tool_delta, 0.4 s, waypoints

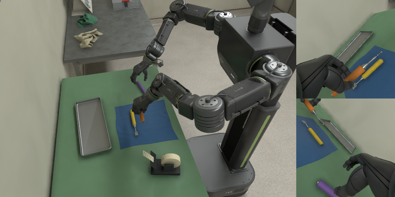R -62 830 987, -7 100 -3, -90 -7 -42, 52, tips 13 7 105, 20 71 106, 6 71 106, -8 34 55, -18 33 49. L -50 789 714, -4 100 -1, 99 4 16, 14, tips 13 -23 105, 19 -49 106, 5 -49 105, -9 -36 47, -18 -35 42. Base. Camera 912, -1 70 71, 100 2 0

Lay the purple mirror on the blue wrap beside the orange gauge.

R483487505500500497501t500500499i500500500m500500500r500500499l500500500 L512503588501500498487t501488497i499507498m500505498r500500500l500500500 B500500500
